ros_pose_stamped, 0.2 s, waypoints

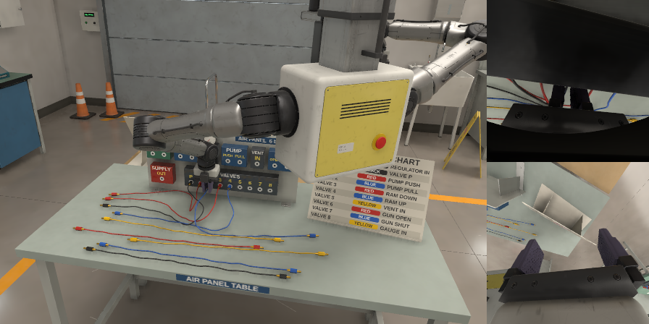R 326 -402 525, 0 0 -100, 0 -100 0, 94. L 497 210 81, 9 -6 -99, -57 -82 0, 13. Base. Camera -764 652 828, 82 -39 -43, -42 -91 3
right_pose: {position: {x: 0.3257, y: -0.4018, z: 0.5250}, orientation: {x: 1.000, y: -0.001, z: 0.000, w: 0.000}}
right_gripper: {position: 0.0940}
left_pose: {position: {x: 0.4966, y: 0.2096, z: 0.0808}, orientation: {x: 0.953, y: -0.297, z: 0.052, w: 0.015}}
left_gripper: {position: 0.0132}
base: {forward: 0.0000, left: 0.0000, turn_left: 0.000}

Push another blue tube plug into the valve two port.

right_pose: {position: {x: 0.3263, y: -0.4021, z: 0.5255}, orientation: {x: 1.000, y: -0.001, z: 0.000, w: 0.000}}
left_pose: {position: {x: 0.5039, y: 0.2052, z: 0.0837}, orientation: {x: 0.951, y: -0.296, z: 0.088, w: 0.026}}
left_gripper: {position: 0.0003}
base: {forward: 0.0001, left: -0.0002, turn_left: 0.000}
